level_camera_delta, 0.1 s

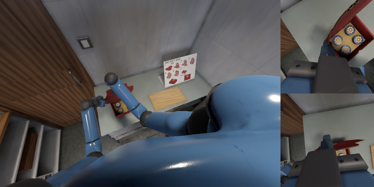R -222 585 488, -25 79 56, 91 0 40, 0. L -301 713 388, 16 79 59, 93 8 -36, 2. Base. Camera 897, 0 84 54, 100 0 0

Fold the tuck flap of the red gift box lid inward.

R502508496500500500501 L500501501500500500498 B500500500
